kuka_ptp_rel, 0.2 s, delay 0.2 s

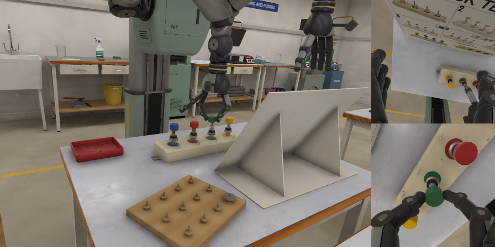R joints 111 18 -125 121 -55 3 -22, 409 -81 119, 0 0 -100, -87 -50 0, 23, tips 0 -19 144, 23 104 128, 0 21 147, -23 104 128. L joints 123 8 -126 73 -70 40 -119, 620 94 312, 0 0 -100, 0 -100 0, 126, tips 0 76 145, 23 -74 147, 0 -74 147, -23 -74 147. Torso joints 788. Base. Camera 983 -713 357, -71 63 -30, 65 76 7

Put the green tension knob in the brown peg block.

R: PTP_REL {A1 2.28, A2 2.73, A3 0.17, A4 0.45, A5 -0.86, A6 2.23, A7 -2.15}
R: GRIP(7.7)
L: PTP_REL {A1 0.01, A2 -0.05, A3 0.00, A4 -0.04, A5 -0.02, A6 0.03, A7 0.00}
